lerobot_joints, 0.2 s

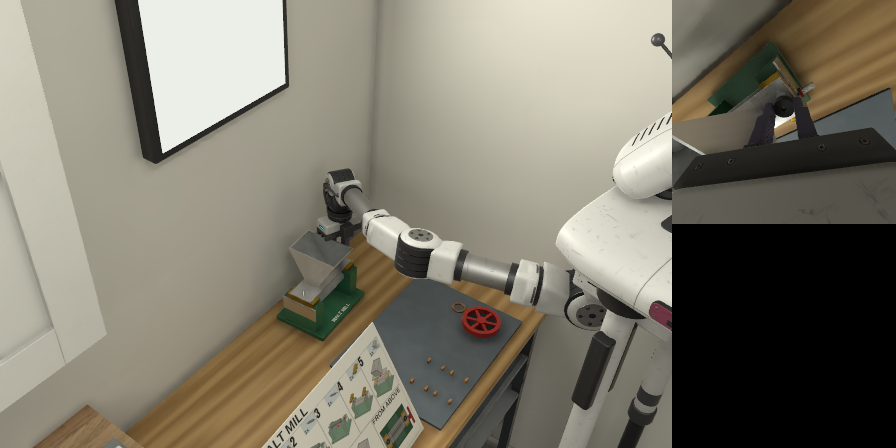R joints -37 93 101 56 83 83 167, 897 117 140, -1 3 -100, -10 -99 -3, 26. Torso joints 677. Base. Camera -269 1091 1432, 61 -50 -62, -63 -78 1
{"j1.pos": -36.9, "j2.pos": 92.6, "j3.pos": 101.2, "j4.pos": 55.8, "j5.pos": 83.0, "j6.pos": 83.4, "j7.pos": 167.2, "grip.pos": 24, "t1.pos": 676.7, "forward.pos": 0.0, "left.pos": 0.0, "turn_left.pos": 0.0}

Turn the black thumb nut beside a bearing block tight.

{"j1.pos": -36.8, "j2.pos": 92.9, "j3.pos": 101.2, "j4.pos": 56.1, "j5.pos": 83.1, "j6.pos": 83.5, "j7.pos": 166.8, "grip.pos": 0, "t1.pos": 676.8, "forward.pos": -0.2, "left.pos": 0.1, "turn_left.pos": 0.0}
